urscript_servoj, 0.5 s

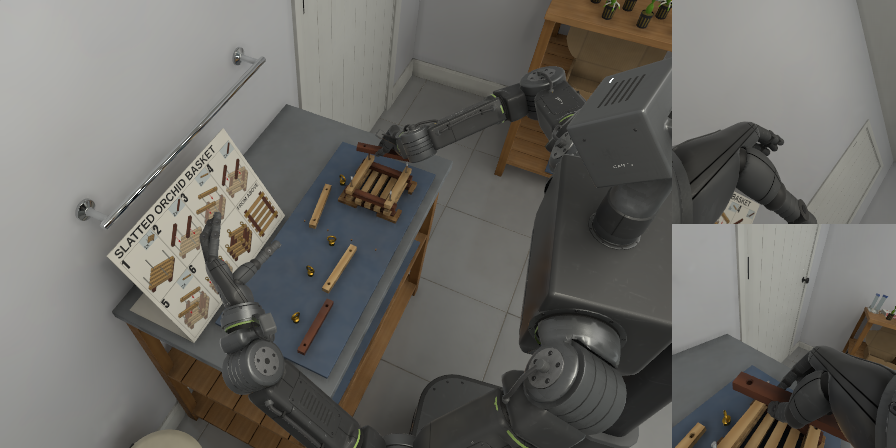R joints 25 72 -50 112 16 -81 146, 483 -447 177, 52 0 -86, 4 -100 3, 7, tips 13 25 104, 13 50 105, 5 38 53, -8 35 47, -18 35 43. L joints 33 23 -6 100 104 -45 29, 568 115 510, -7 -99 15, -95 2 -30, 81, tips 13 10 103, 18 -89 104, 3 -89 105, -11 -90 102, -24 -88 86. Torso joints 803. Base. Camera 280 551 1195, 19 -57 -80, -95 -30 0
servoj([0.4351, 1.2561, -0.8721, 1.9579, 0.2768, -1.4099, 2.5395]) # right
rq_move(233) # right
set_thumb([0.013, 0.025, 0.104]) # right
set_index([0.013, 0.050, 0.105]) # right
set_middle([0.005, 0.038, 0.053]) # right
set_ring([-0.008, 0.035, 0.047]) # right
set_little([-0.018, 0.035, 0.043]) # right
servoj([0.5734, 0.3935, -0.1028, 1.7420, 1.8080, -0.7787, 0.5120]) # left
rq_move(0) # left
set_thumb([0.013, 0.010, 0.103]) # left
set_index([0.018, -0.089, 0.104]) # left
set_middle([0.003, -0.089, 0.105]) # left
set_ring([-0.011, -0.090, 0.102]) # left
set_little([-0.024, -0.088, 0.086]) # left
set_torso([0.803])
set_base([0.000, 0.000, 0.0000])

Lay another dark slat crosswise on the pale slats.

servoj([0.7939, 1.2320, -1.3662, 1.7222, 0.3521, -1.3464, 2.7694]) # right
rq_move(255) # right
set_thumb([0.014, 0.040, 0.100]) # right
set_index([0.016, 0.036, 0.100]) # right
set_ring([-0.009, 0.035, 0.047]) # right
servoj([0.5709, 0.3932, -0.1013, 1.7422, 1.8106, -0.7804, 0.5085]) # left
set_torso([0.804])
set_base([0.000, 0.000, -0.0004])
